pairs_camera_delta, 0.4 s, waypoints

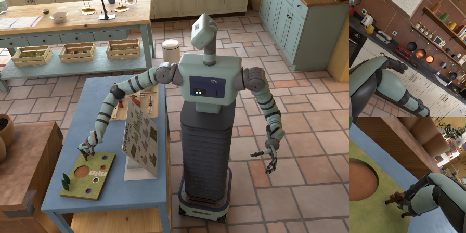R -532 228 1599, -2 70 72, -98 -17 13, 0, tips 13 30 104, 19 42 105, 4 43 105. L 381 207 1193, -88 42 -23, -45 -57 68, 81, tips 13 10 103, 18 -89 104, 3 -89 105. Base. Camera 2134, -6 -73 -68

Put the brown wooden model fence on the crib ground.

R: position x=+1 y=+9 z=+8 rotation rx=+0.2 ry=+0.1 rz=+0.0 thumb thumb_x=+2 thumb_y=+12 thumb_z=-4 index index_x=-1 index_y=-4 index_z=-2 middle middle_x=+0 middle_y=-4 middle_z=-2 | L: position x=+0 y=+0 z=+0 rotation rx=-0.1 ry=+0.0 rz=+0.0
